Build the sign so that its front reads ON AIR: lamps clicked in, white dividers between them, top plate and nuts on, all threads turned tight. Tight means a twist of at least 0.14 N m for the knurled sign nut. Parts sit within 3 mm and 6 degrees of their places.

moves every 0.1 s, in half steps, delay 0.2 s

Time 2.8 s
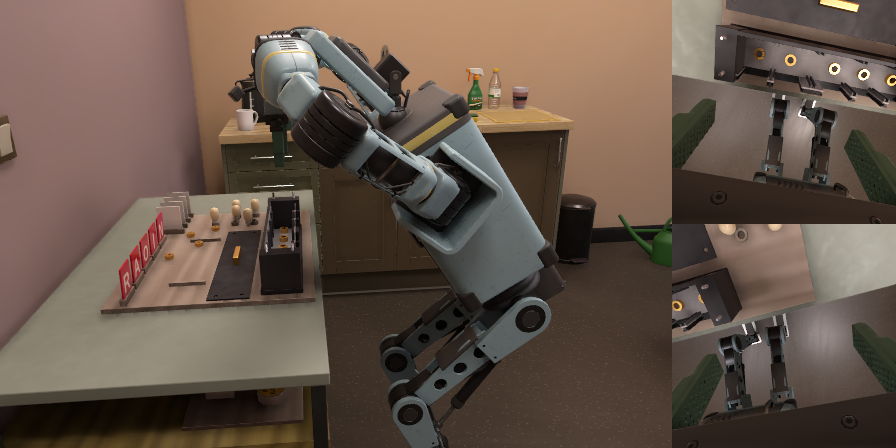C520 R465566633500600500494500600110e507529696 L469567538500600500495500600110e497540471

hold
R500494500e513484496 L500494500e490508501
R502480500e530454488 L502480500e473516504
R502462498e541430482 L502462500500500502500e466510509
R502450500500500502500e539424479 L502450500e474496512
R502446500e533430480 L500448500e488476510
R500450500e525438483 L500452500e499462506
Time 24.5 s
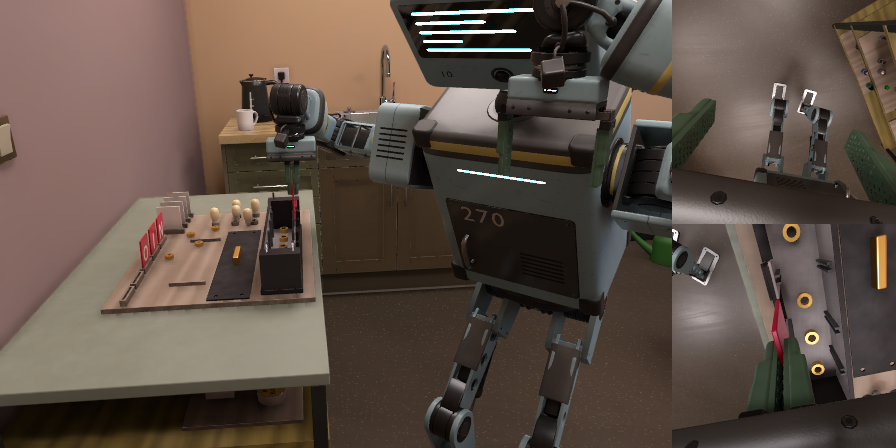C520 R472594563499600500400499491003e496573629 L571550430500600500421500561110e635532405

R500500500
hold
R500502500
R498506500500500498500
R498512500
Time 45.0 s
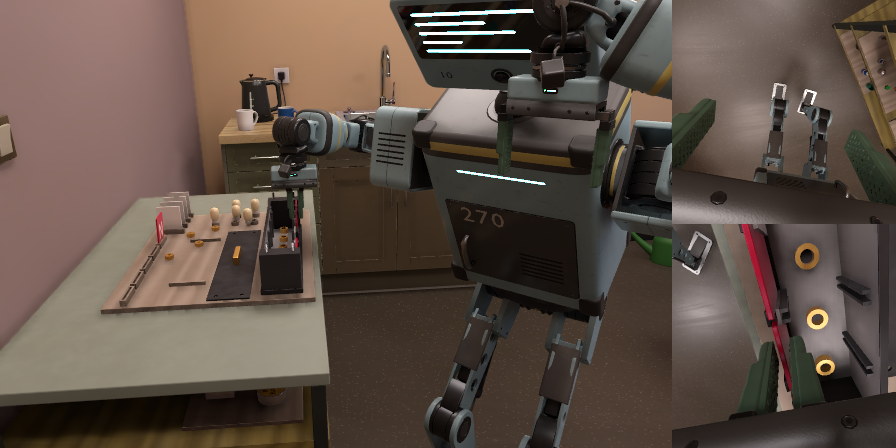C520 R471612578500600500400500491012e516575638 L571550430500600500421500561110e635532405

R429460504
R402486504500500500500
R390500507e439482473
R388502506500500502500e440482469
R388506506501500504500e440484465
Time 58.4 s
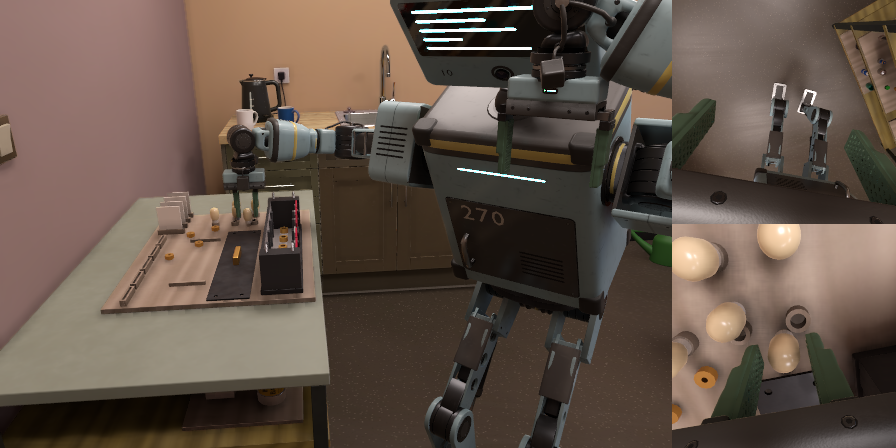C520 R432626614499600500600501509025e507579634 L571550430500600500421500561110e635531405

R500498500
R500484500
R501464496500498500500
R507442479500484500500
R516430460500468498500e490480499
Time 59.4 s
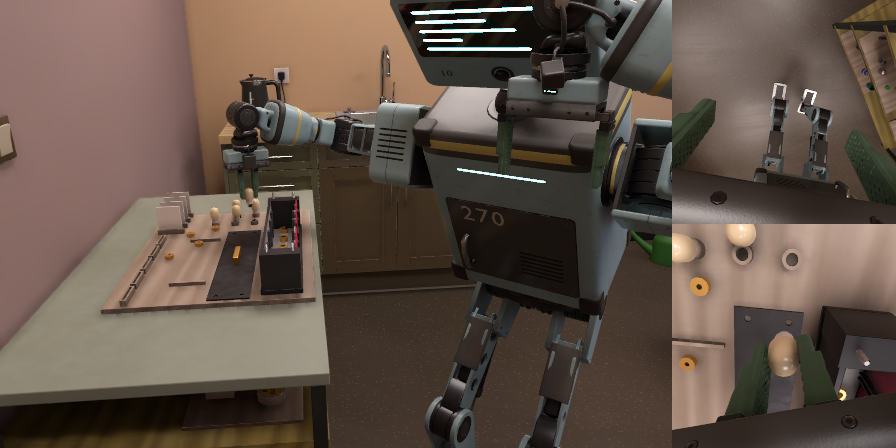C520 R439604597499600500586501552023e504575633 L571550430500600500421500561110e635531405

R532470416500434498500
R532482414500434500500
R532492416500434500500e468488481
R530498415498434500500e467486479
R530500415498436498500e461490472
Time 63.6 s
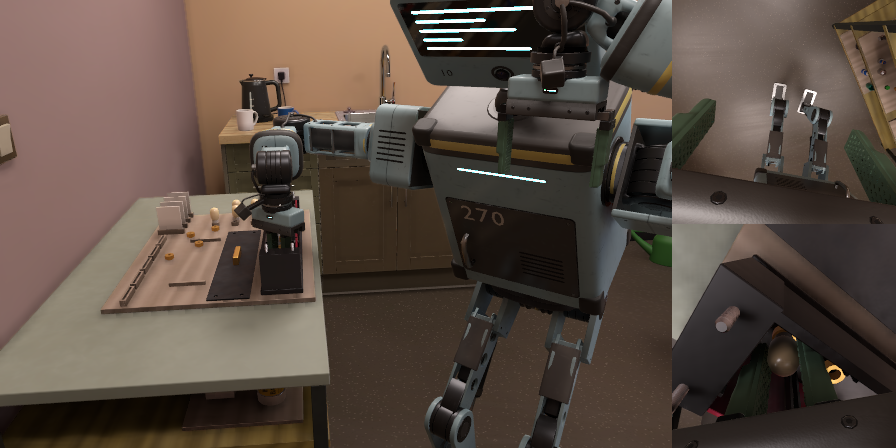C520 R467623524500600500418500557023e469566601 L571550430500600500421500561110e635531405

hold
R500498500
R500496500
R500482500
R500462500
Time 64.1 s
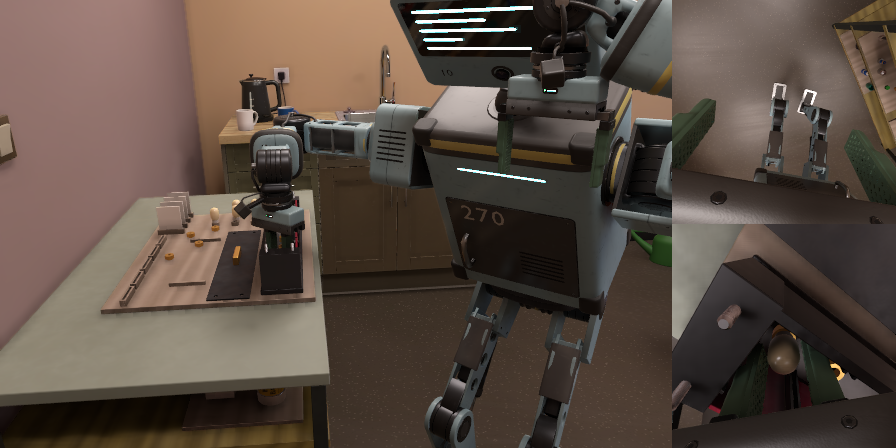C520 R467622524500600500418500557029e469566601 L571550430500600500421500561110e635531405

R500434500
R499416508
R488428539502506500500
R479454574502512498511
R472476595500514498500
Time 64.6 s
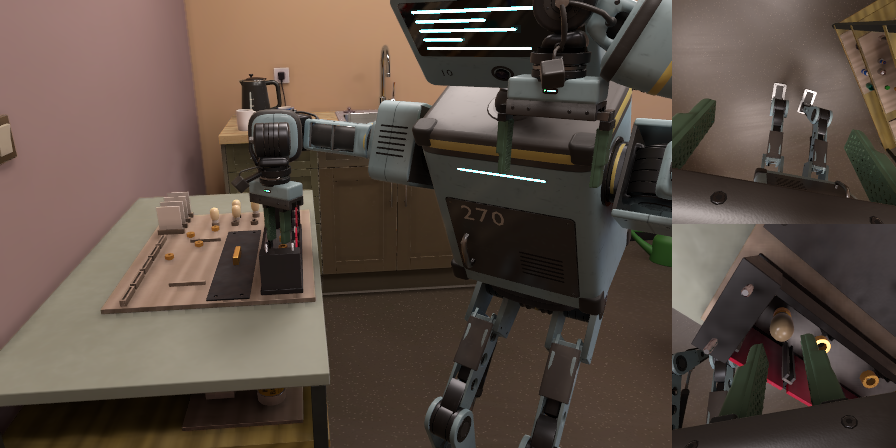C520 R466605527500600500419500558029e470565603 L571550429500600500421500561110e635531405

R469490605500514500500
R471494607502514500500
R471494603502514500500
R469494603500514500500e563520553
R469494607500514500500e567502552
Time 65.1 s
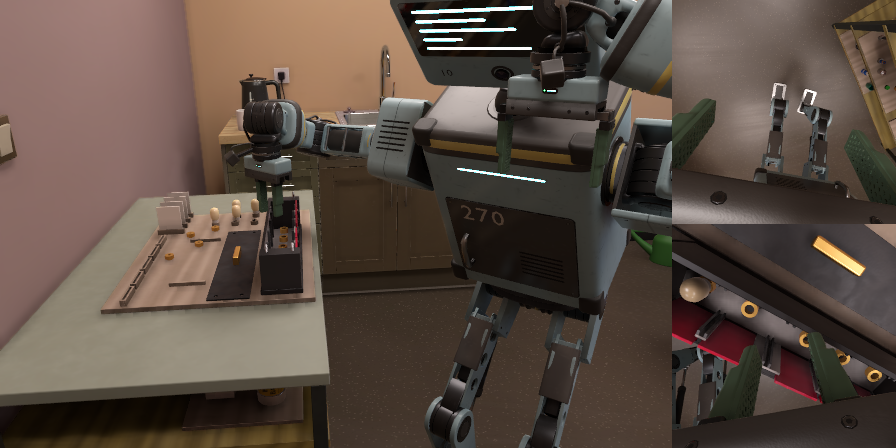C520 R458601554500600500427500568040e486574621 L571550430500600500421500561110e635531405

R471494607502514500500e562488545
R469494603502514502500e554492534
R471494603502514500500e547502527
R469492605502514500500
R469496607502514500500
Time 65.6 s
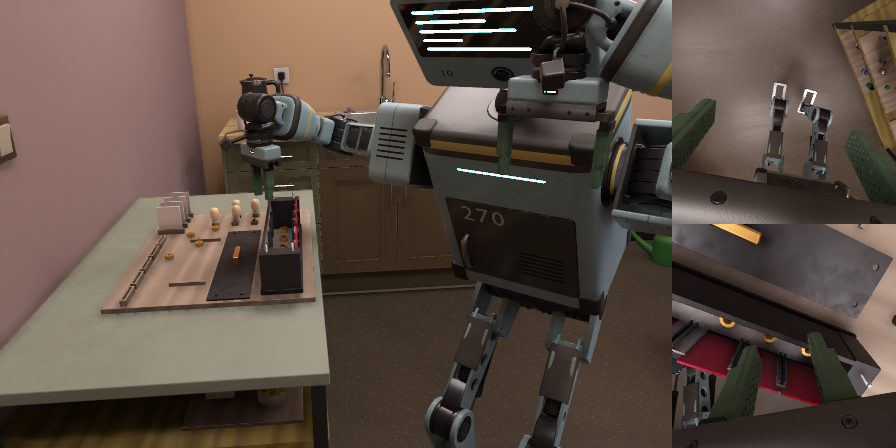C520 R450599583500600499437501578040e502574632 L571550429500600500421500561110e635531405

R469500605502514502500
R471512603500514502500
R472526599500514500500
R470538599502514500500
R470542595502514500500
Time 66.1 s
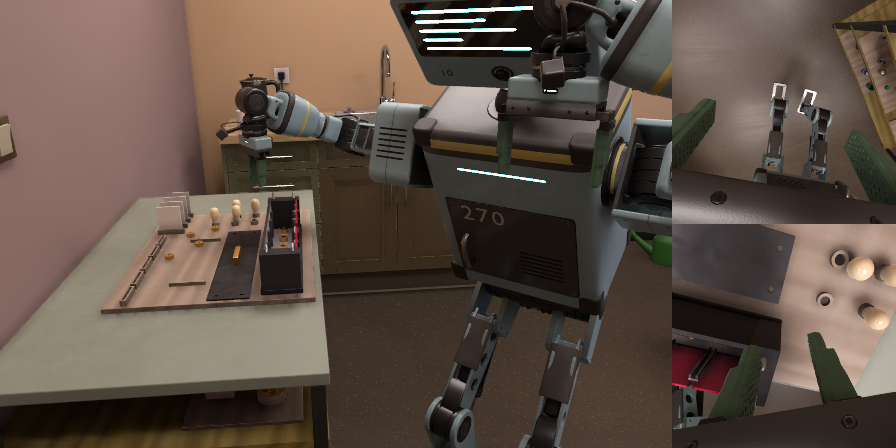C520 R442601611500600499448501585040e509576635 L571550430500600500421500561110e635531405

R473542591502514502500
R476542582502512502500
R482540554e500500500
R488534525502502500500e500498500
R495518505
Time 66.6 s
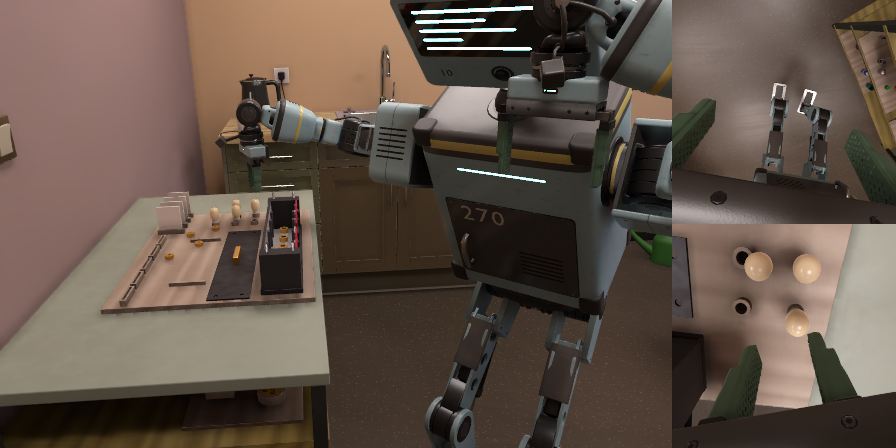C520 R435612633500600499457501590040e511576635 L571550430500600500421500561110e635532405

R498506500
hold
hold
R498512500
R498526500498502500500
R500538498
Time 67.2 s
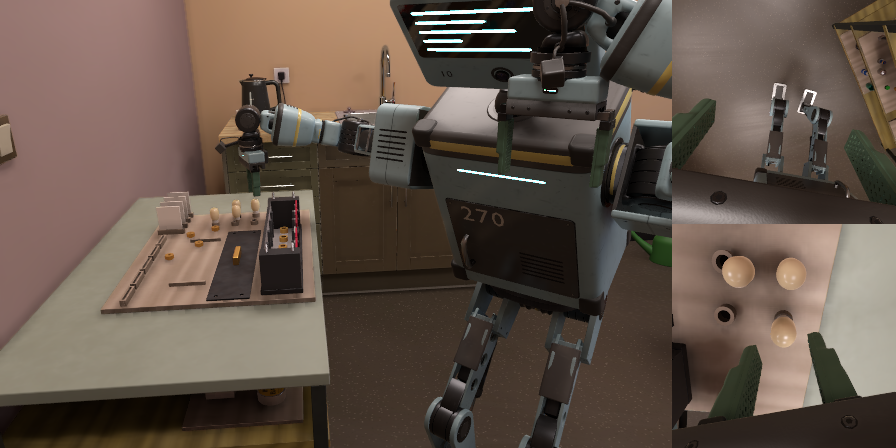C520 R434615634500600500457500590040e511577635 L571550430500600500421500561110e635532405

R500540498
R500536500
R500528500
R500516500
hold
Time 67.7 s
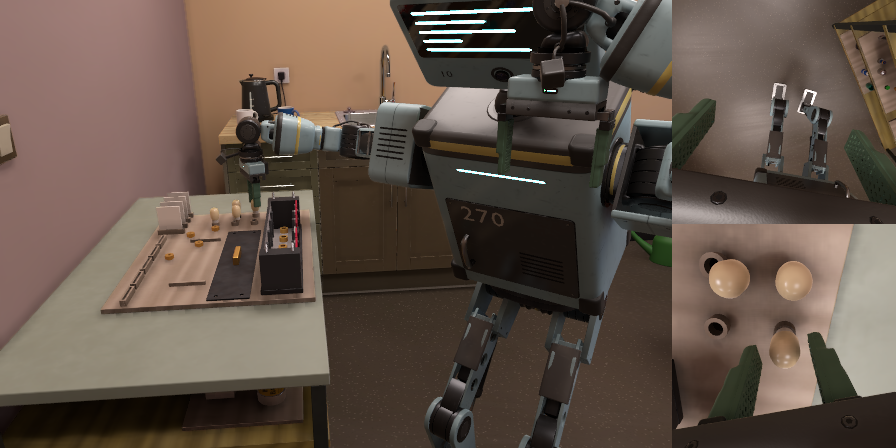C520 R434624634500600499458501591040e511580635 L571550430500600500421500561110e635532405

hold
R500500500500500500460
hold
hold
hold
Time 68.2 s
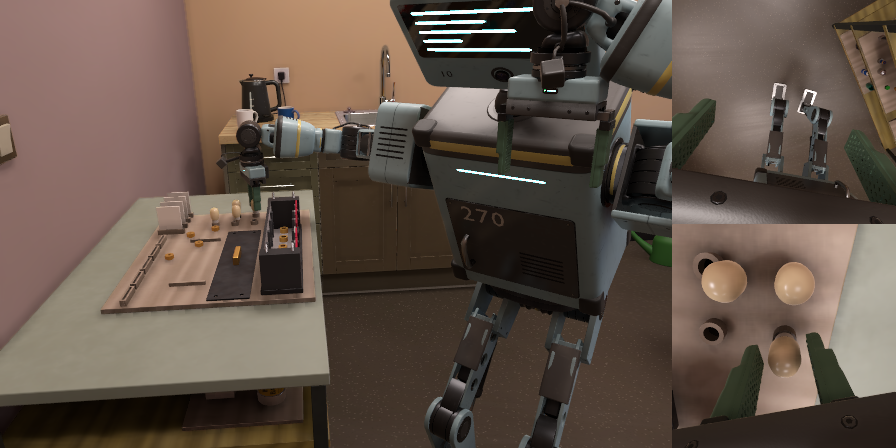C520 R434626634500600499458501591025e512580635 L571550430500600500421500561110e635532405

R500496500
R500482500
R501464496
R507444481500502500500
R514430462500504500500
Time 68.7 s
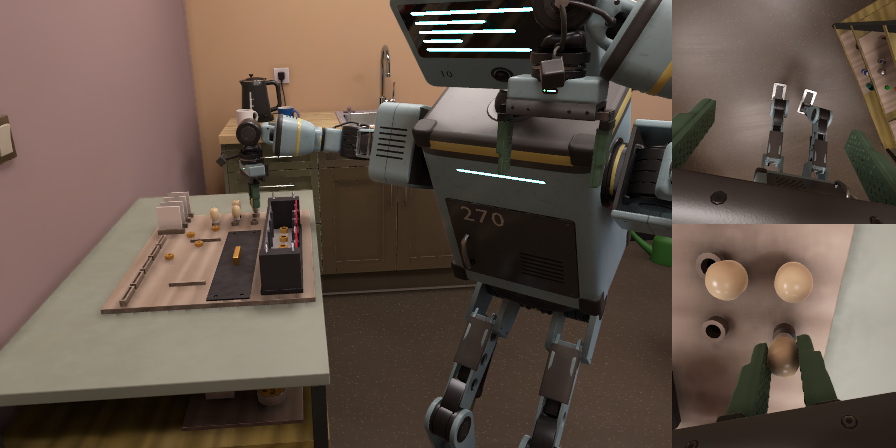C520 R434622634500600499458501591023e511579635 L571550430500600500421500561110e635532405

R518428442500508500500
R522432430500510500500
R523434424500510500500e490486499
R525434423500510498500e490472499 Le500498500
R526440419498510498500e488464498
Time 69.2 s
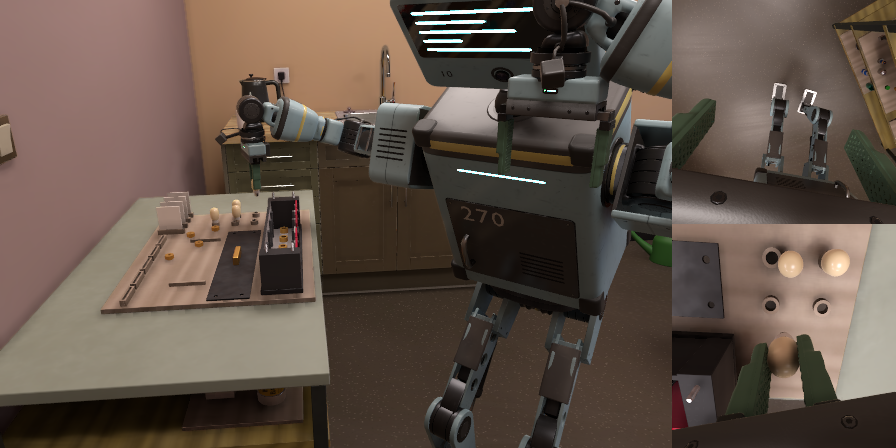C520 R439603618499600500465500594023e511576635 L571550430500600500421500561110e635532405

R526452413498510500500e484476496
R529474407498512500500
R530492401498514500500
R530504399500514498500
R530508399500512498500
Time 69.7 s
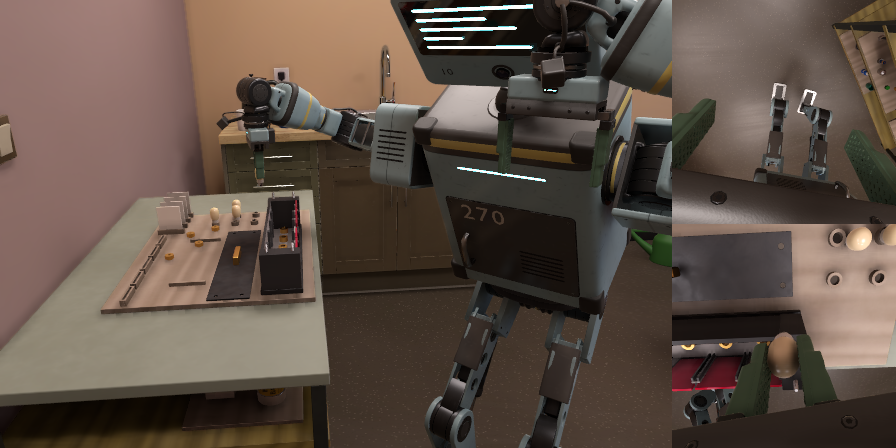C520 R447593594499600500475500597023e506571634 L571550430500600500421500561110e635531405

R532510400498512500500
R532510402498512500500
R530508399498514500500
R530508399498514500500
R530508399498514500500
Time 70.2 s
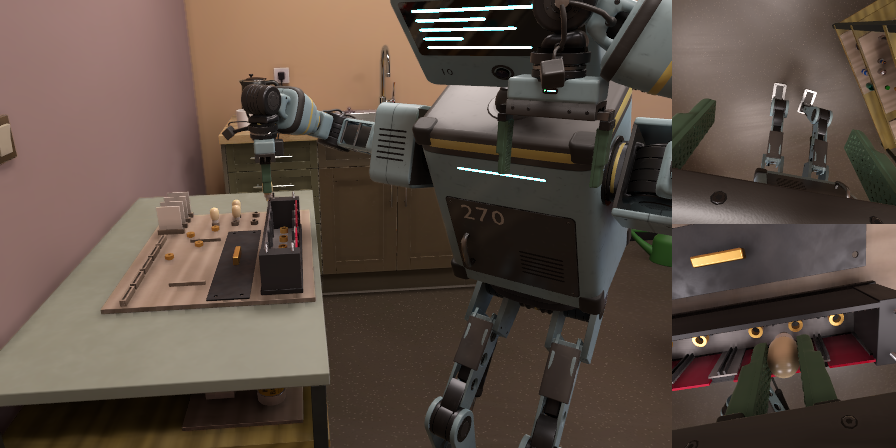C520 R456595567500600500487500599023e494570628 L571550430500600500421500561110e635531405

R530508401498512500500
R529514407498512498500
R528522417498512498500
R517542448e472500472
R507560479e494510497
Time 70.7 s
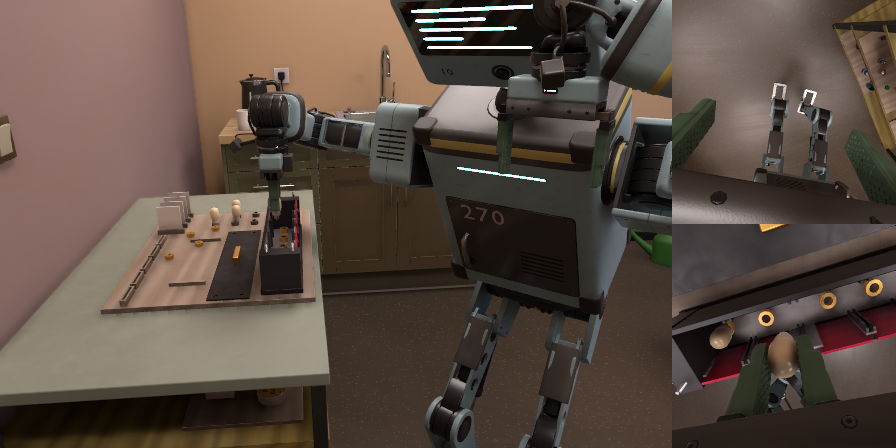C520 R464599542500600500499500600023e479566615 L571550429500600500421500561110e635531405

R501570496e507516507 Le496502499
R500568500e509512507
R498556500e509510507
R500542502
R500520500
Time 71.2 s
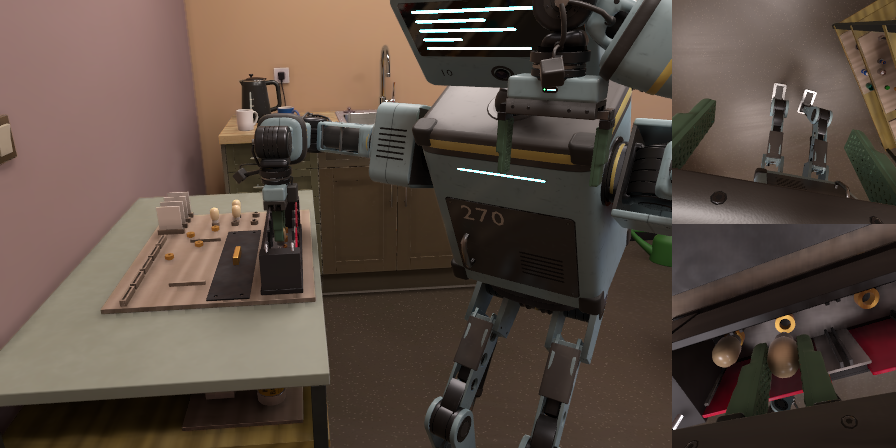C520 R465616539501600500500500600023e479569615 L571550430500600500421500561110e635532405

hold
R500500500
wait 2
R500504502
R498510502502502500500
R498516502
R500518500
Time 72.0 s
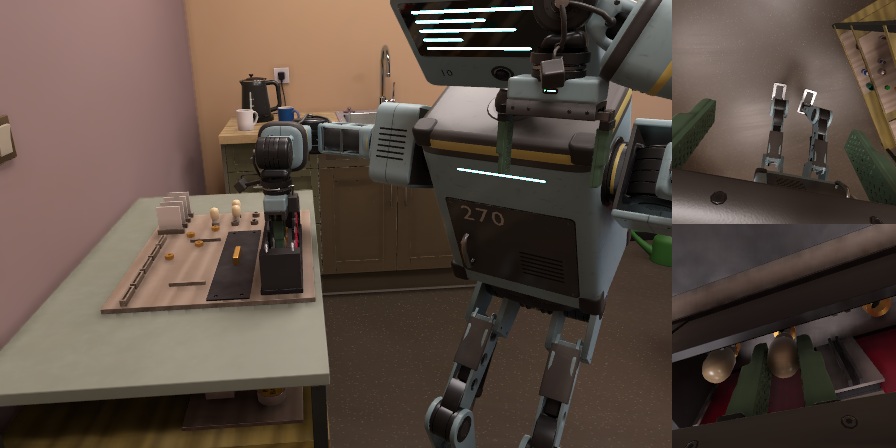C520 R465619539500600500500500600023e479570615 L571550430500600500421500561110e635532405

R500520500
R500520500
R500520500
R500524500e502510500
R500526500
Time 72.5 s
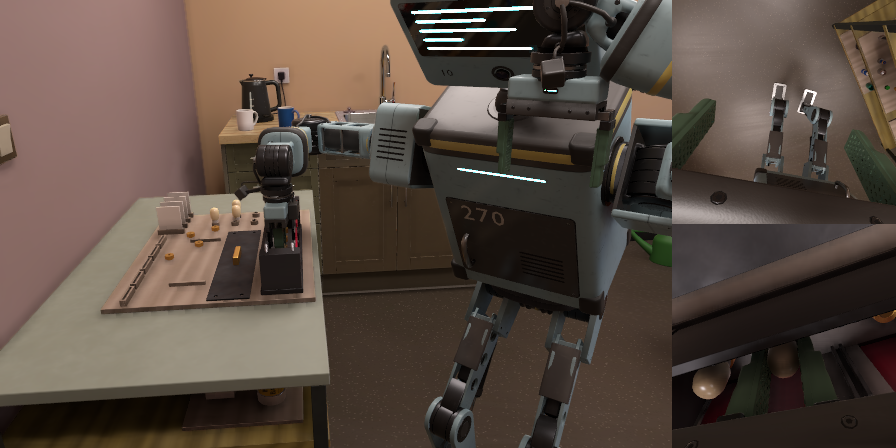C520 R465623539500600500501500600023e480570615 L571550430500600500421500561110e635532405

hold
hold
R500512500
R500500500
R500496500
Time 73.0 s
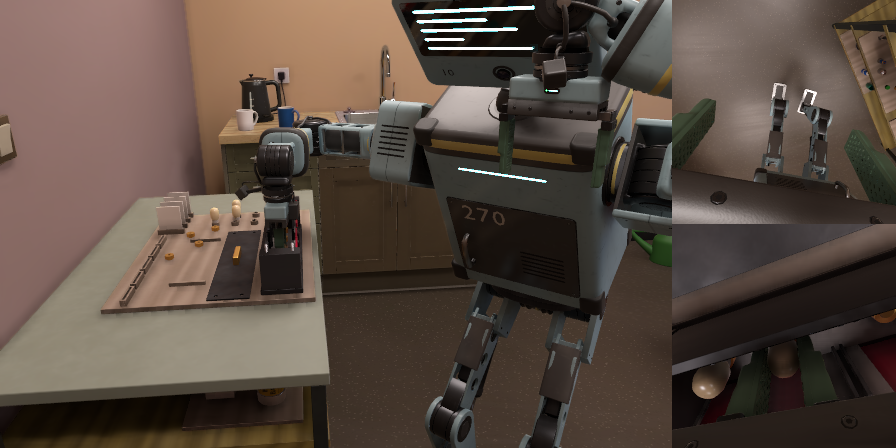C520 R465623539500600500501500600023e480571615 L571550430500600500421500561110e635532405

hold
hold
hold
R500496500500498500510
hold
R500496500502500498500
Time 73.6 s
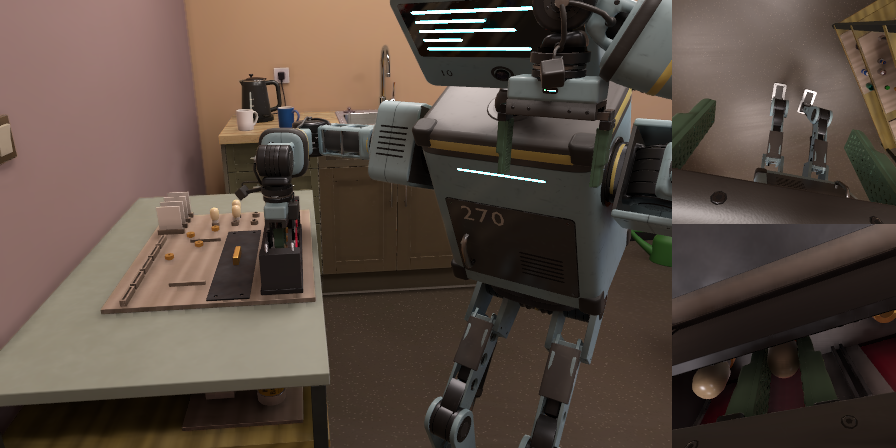C520 R465623539500600500501500600023e480571615 L571550430500600500421500561110e635532405

hold
R500498500
R500484500500500500500
R500462500
R500434500
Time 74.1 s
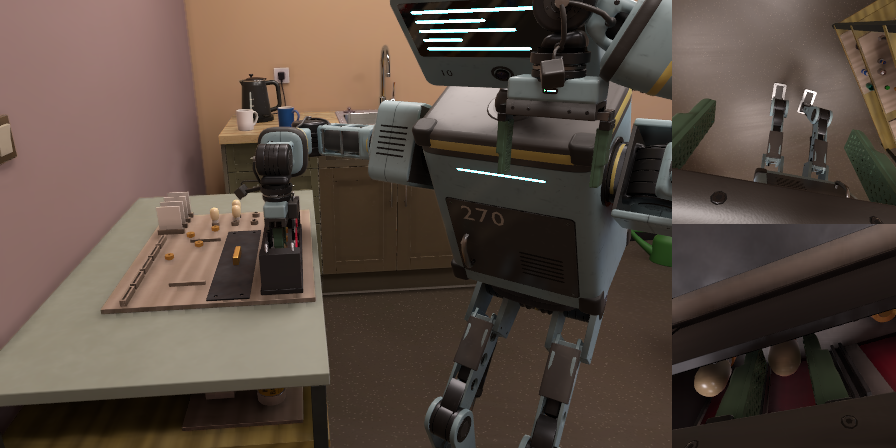C520 R465621539501600500500500600033e479571615 L571550430500600500421500561110e635532405

R497416508500502500500
R483430536500508500500
R466458568500514500507
R455482589500518500500e547524541
R452496596502520500500e552520546
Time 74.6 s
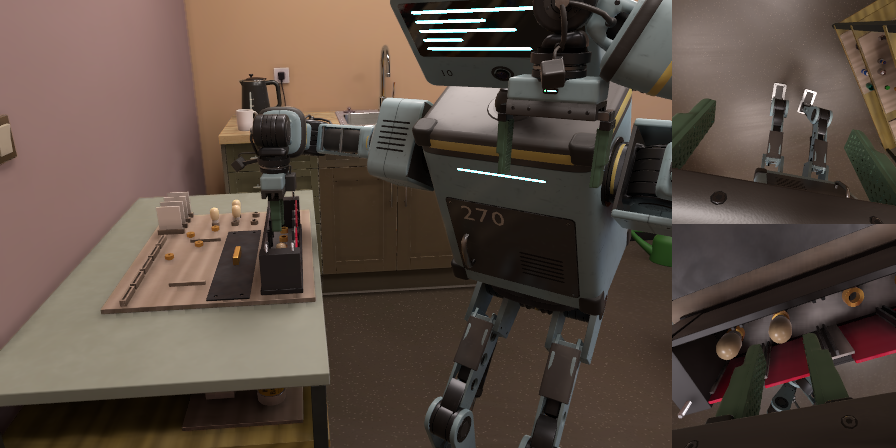C520 R462604544500600500504500600033e482573618 L571550429500600500421500561110e635532405

R452500598502520500500e551510540
R450500598502520500500e549502537
R450500596500520500500e544488532
R450504600502522500500e537492525
R450504598502522502500e530500518
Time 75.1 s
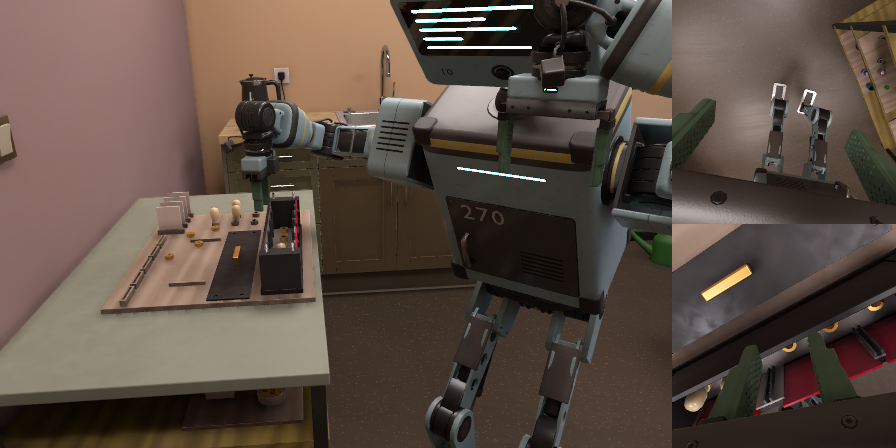C520 R449603570500600500522500597040e496575628 L571550430500600500421500561110e635532405

R450510594500520502500e522498513
R452516594500520500500
R452520594502520500500
R452522594502520502500
R451522592502520502500
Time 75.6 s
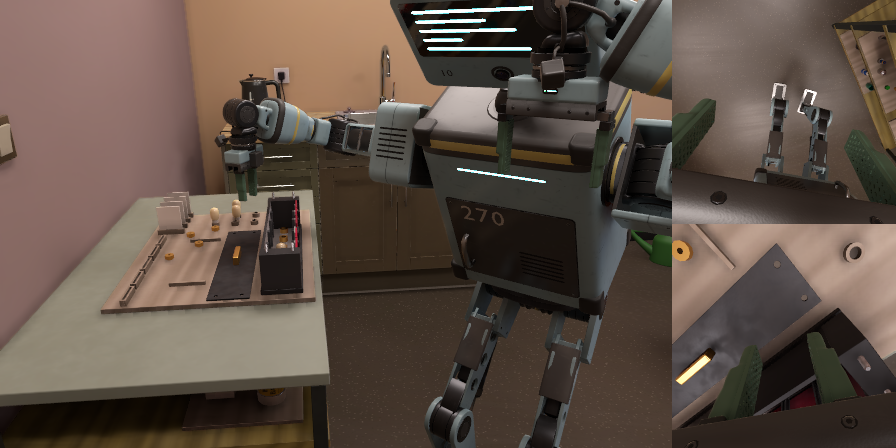C520 R436605596501600499541501591040e501575631 L571550430500600500421500561110e635532405

R453522588502518500500
R457524579502516500500
R470526554502512502500
R484526528500506502500
R493518509
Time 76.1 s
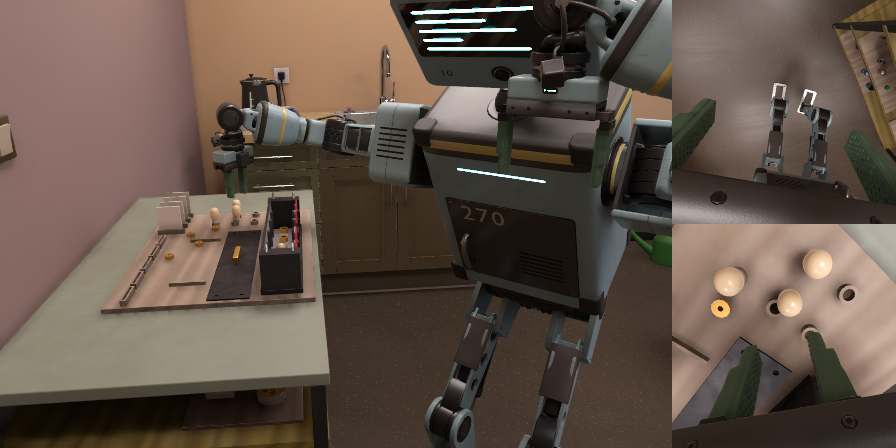C520 R424612620501600499556500583040e499575630 L571550430500600500421500561110e635532405

hold
hold
hold
hold
hold
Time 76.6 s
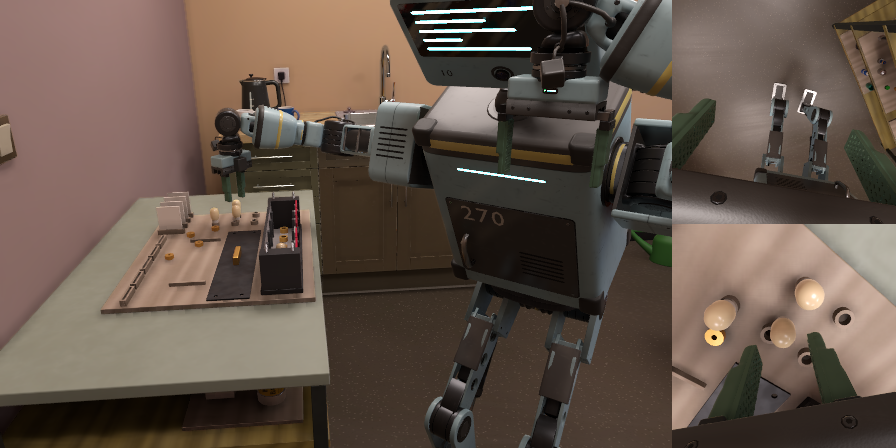C520 R423615622500600499557501582040e499575630 L571550430500600500421500561110e635532405

R500514500e500494502
R500528498
R500538500
R500542498500500500500
R500538500
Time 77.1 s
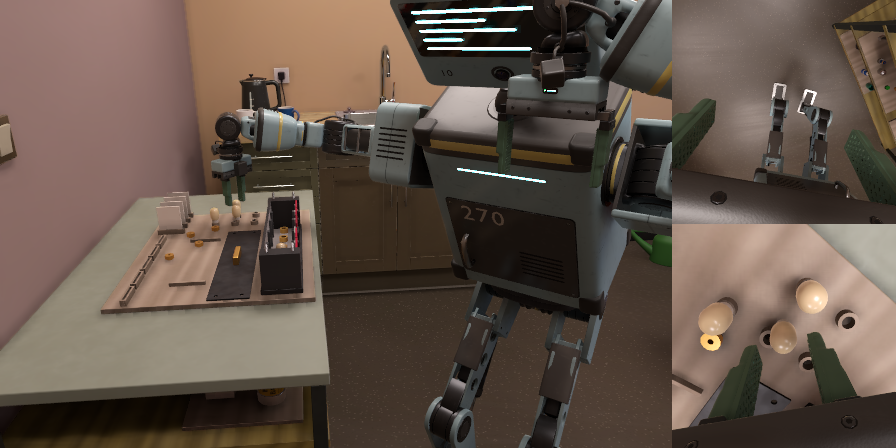C520 R423620622500600499557501582040e499575630 L571550430500600500421500561110e635532405

R500528500
R500516500
hold
hold
R500500500500500500460
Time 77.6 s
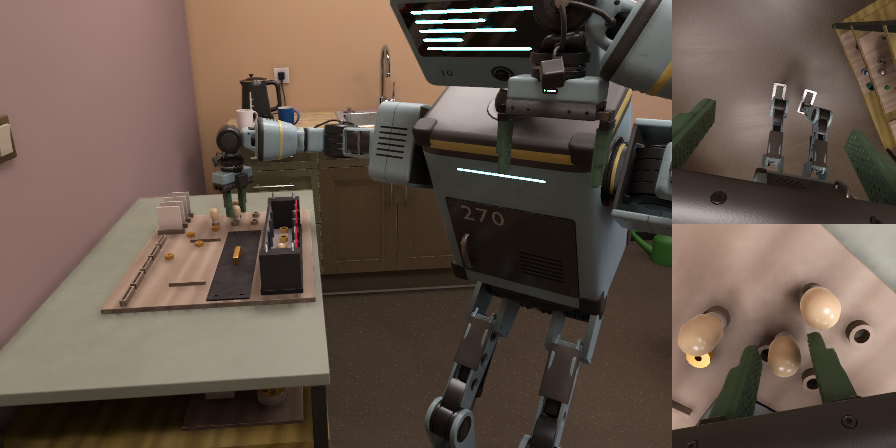C520 R423626622500600499557500582040e500577630 L571550430500600500421500561110e635532405

hold
hold
hold
R500496500
R500482500
R500464500
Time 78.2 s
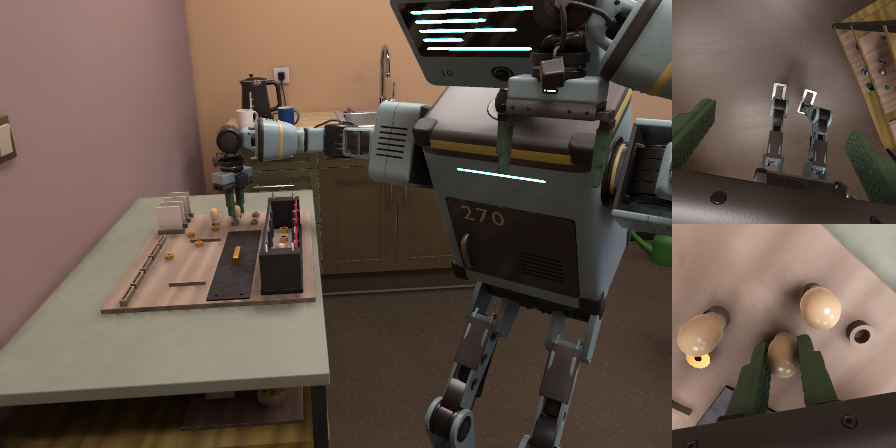C520 R423626622500600499557500582023e500577630 L571550430500600500421500561110e635532405

R500440500
R503422496
R516422474500492500500e498484502
R531434450500486500500e509488507
R546450434502480498500
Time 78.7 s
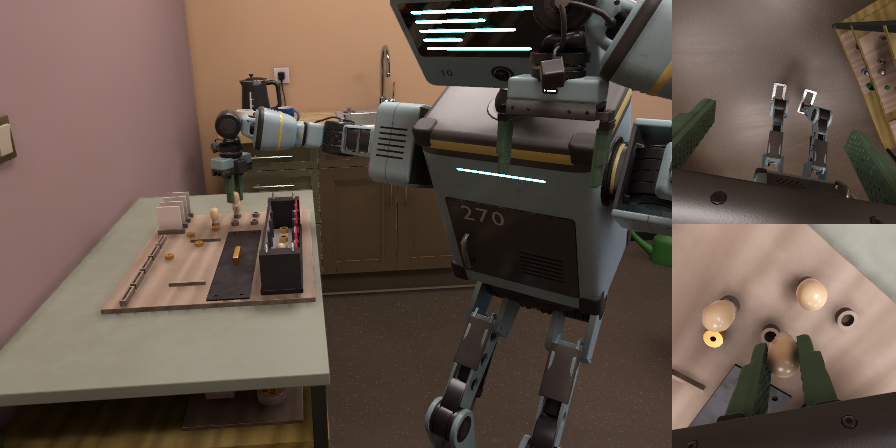C520 R423612621500600499557501582023e499574630 L571550430500600500421500561110e635532405

R553464423500478498500
R554472419498476500500
R554476417498476500500
R554482415498476498500e500502500
R557486413498476498500e494498497
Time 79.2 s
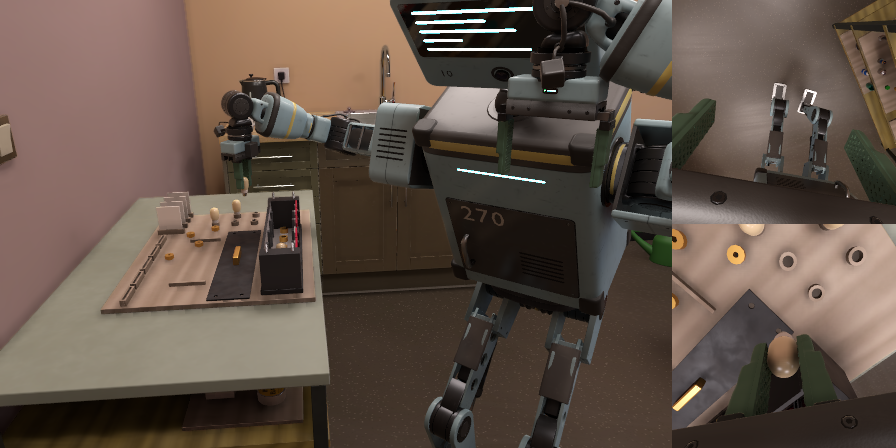C520 R436600602499600500539500592023e502575632 L571550430500600500421500561110e635532405

R557492413498476498500e491500495
R557496411500474498500e483498492
R557500411500474498500
R557504413498476498500
R552508418498478500500
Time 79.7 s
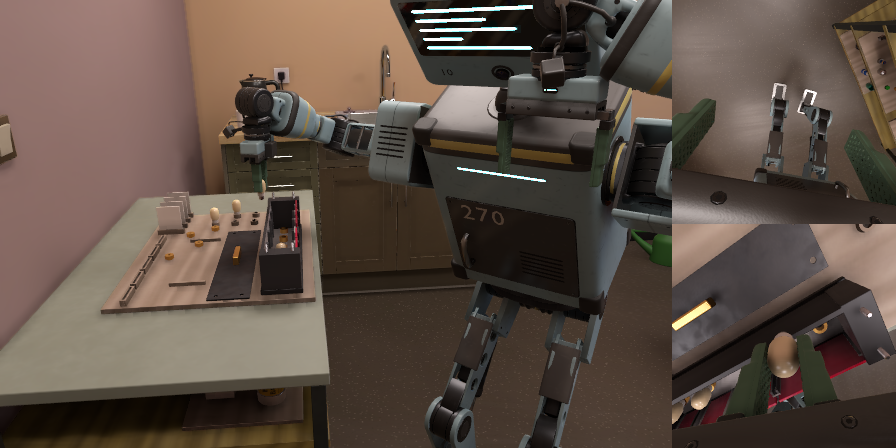C520 R452597578500600501517499599023e499574630 L571550430500600500421500561110e635532405

R546518430498480500500
R529540454498486498500
R511560479
R503570496e520496515
R502568500e522498513
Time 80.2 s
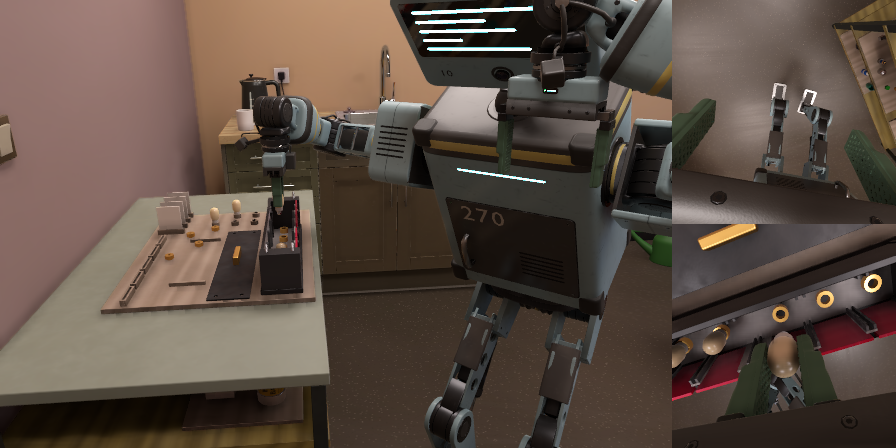C520 R463603561500600501500499600023e495574628 L571550429500600500421500561110e635532405

R500554500e513502508
R498540500
R500522500
R500506500
hold
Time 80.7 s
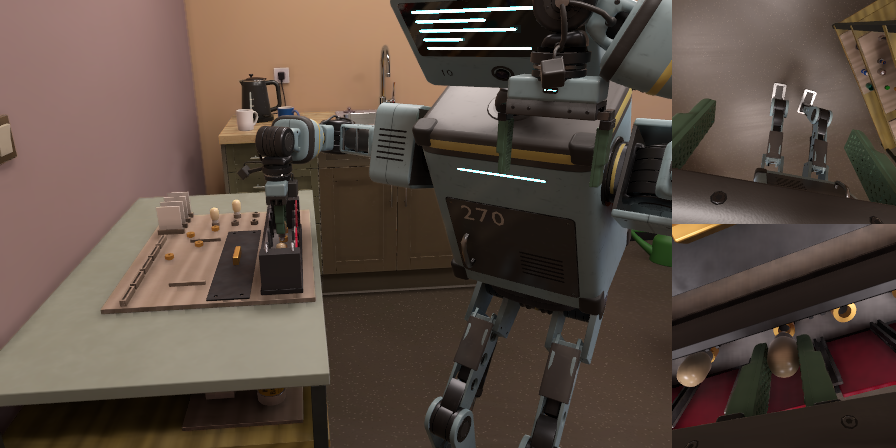C520 R463618561501600501500499600023e498574629 L571550430500600500421500561110e635532405

hold
R500504500
R502510502
R502516502
R500518500
R500518500
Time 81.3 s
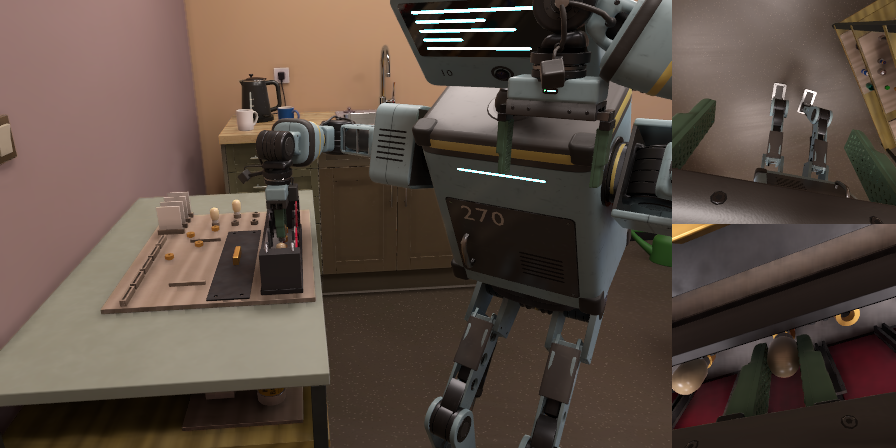C520 R463620562501600501500499600023e498574630 L571550430500600500421500561110e635532405

R500520500e504508503
R500520500e504518501
R500526500e504514503
Re504504503
R500524500500500500500
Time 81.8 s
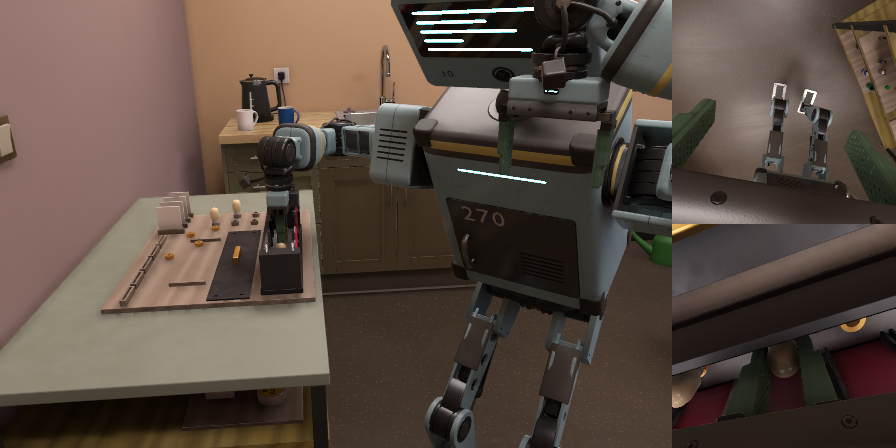C520 R463623561500600501500499600023e499576630 L571550430500600500421500561110e635532405

R500524500
hold
R500522500
R500510500
R500498500
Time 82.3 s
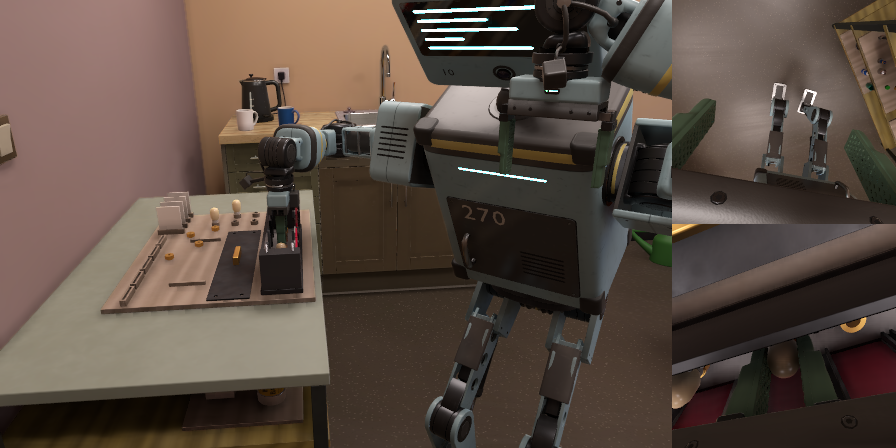C520 R463623561499600501500499600023e499576630 L571550430500600500421500561110e635532405

R500496500
hold
hold
hold
R500496500498500500510
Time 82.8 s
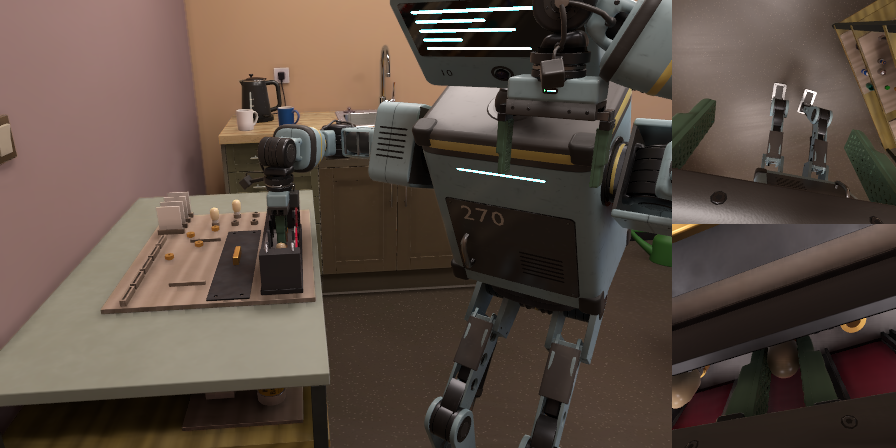C520 R463623561500600501500499600023e499577630 L571550430500600500421500561110e635532405

hold
R500498500500500498500
R500500500
R500498500
R500482500
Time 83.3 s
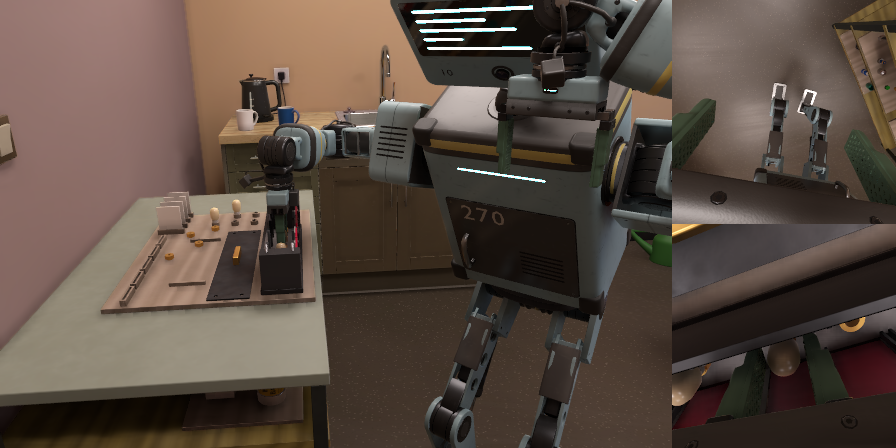C520 R463622561500600500500500600033e499577630 L571550430500600500421500561110e635532405

R500462500
R500438500
R497422504
R477432523
R453452546500502500507e502490502
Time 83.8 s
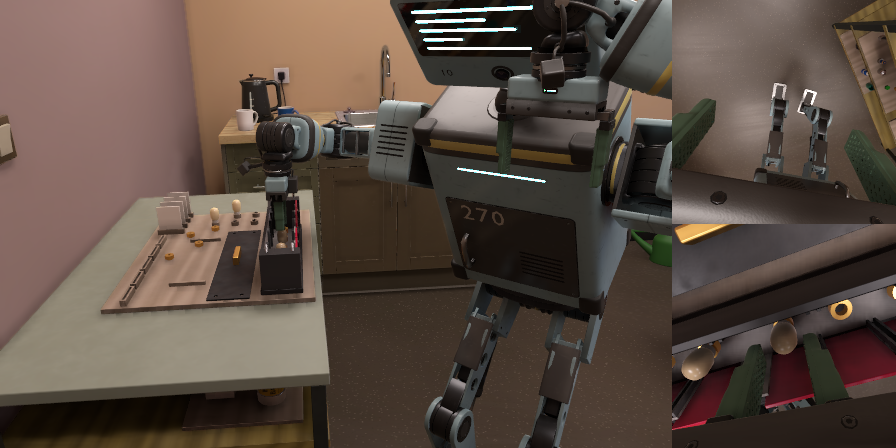C520 R463610562500600500500500600033e496577628 L571550430500600500421500561110e635532405

R436476564500504500500e513490510
R429492573e511492508
R425502576500502500500
R425508576500504500500
R425512574
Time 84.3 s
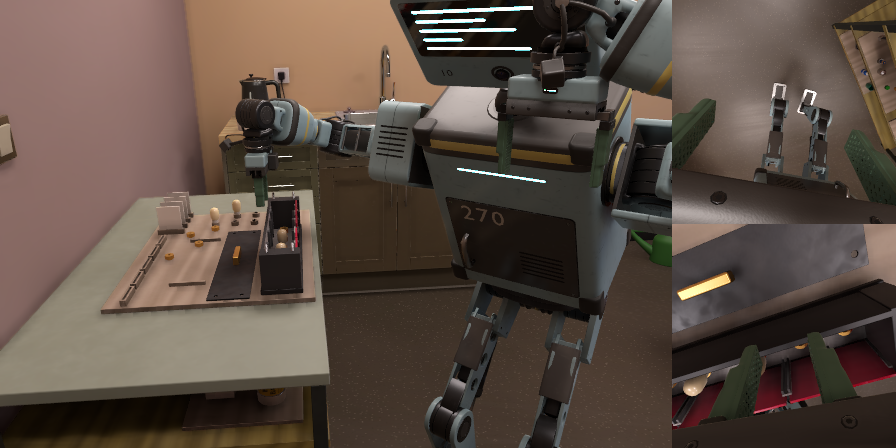C520 R446603578501600499502501600040e498575630 L571550430500600500421500561110e635532405

R425516572502504502500
R425518574
R427520575502502502500e481490489
R425522574502504502500e474486484
R425522574e467484479
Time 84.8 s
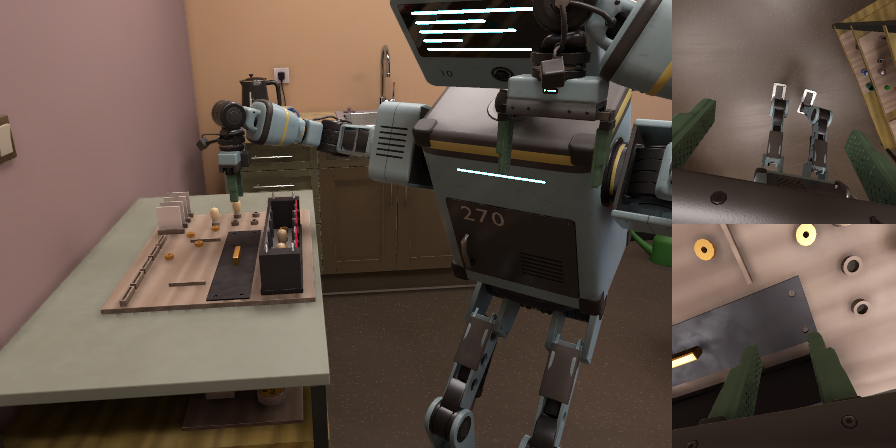C520 R426607598500600499505501600040e495574628 L571550430500600500421500561110e635532405

R427522571502502500500e463484473
R437520562502502500500
R458524543502502502500
R479528523
R491518509
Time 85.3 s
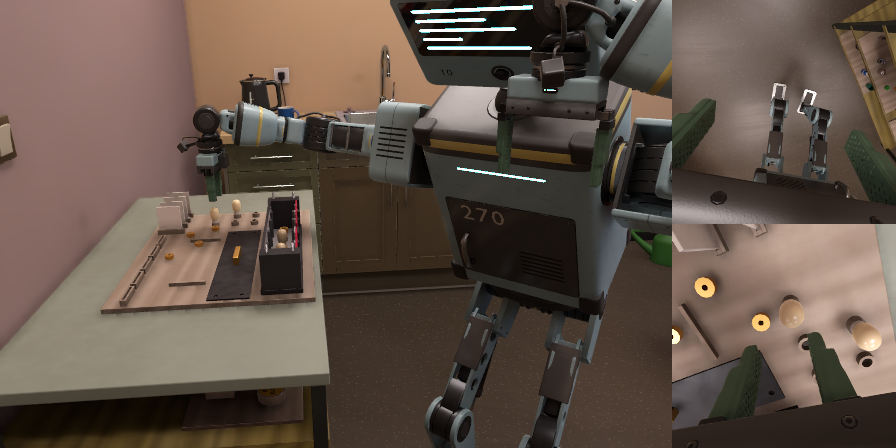C520 R410612614501600498508502600040e486571621 L571550430500600500421500561110e635532405

hold
hold
hold
R500514500500502500500
R500526498
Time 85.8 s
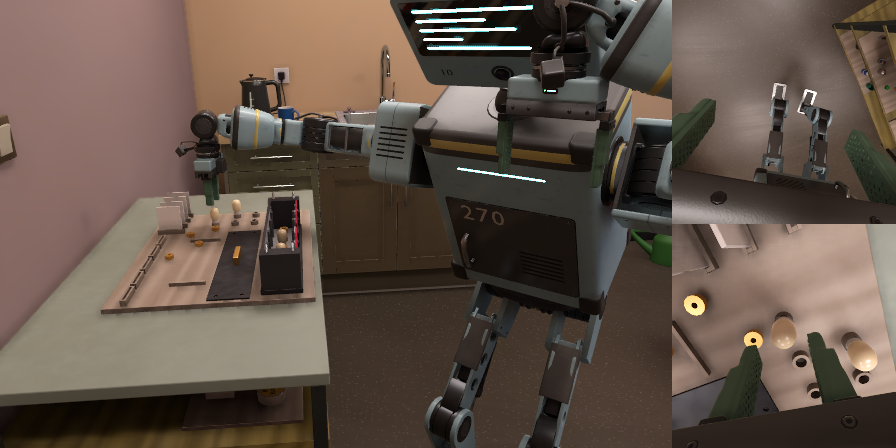C520 R408615615500600499508501600040e485571621 L571550430500600500421500561110e635532405

R500536498
R500540500
R500536500
R500528500
R500516500
